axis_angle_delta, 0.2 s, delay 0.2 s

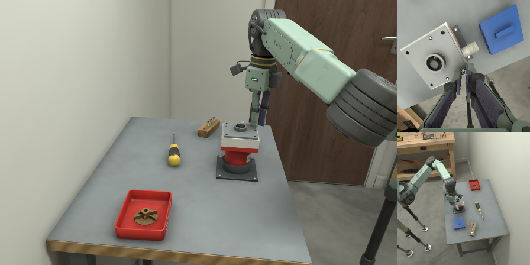R 580 -149 139, 0 0 -100, -60 -80 0, 7. Base. Camera 820 630 473, -10 -90 -43, -100 9 4

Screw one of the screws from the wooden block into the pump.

position: 0.6 0.3 -0.1; rotation: 0.00 0.01 -1.00 56.4; gripper: 0.5
base: 0.0 0.0 0.0
